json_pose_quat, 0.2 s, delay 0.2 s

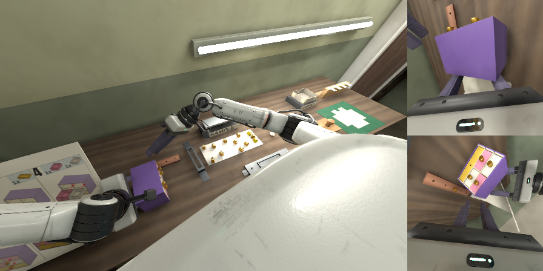R 472 -42 129, 12 78 -61, -39 61 69, 32. L 415 73 47, 52 -8 -85, -84 12 -52, 70. Base. Camera 135 -43 551, 54 -36 -76, -55 -84 0
{"right": {"position": [0.472, -0.042, 0.129], "rotation": [0.142, -0.153, 0.885, 0.417], "gripper": 0.032}, "left": {"position": [0.415, 0.073, 0.047], "rotation": [0.177, -0.632, 0.726, -0.206], "gripper": 0.070}, "base": [0.000, 0.000, 0.000]}

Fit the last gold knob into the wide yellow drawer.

{"right": {"position": [0.488, -0.039, 0.111], "rotation": [0.268, -0.383, 0.798, 0.380]}}
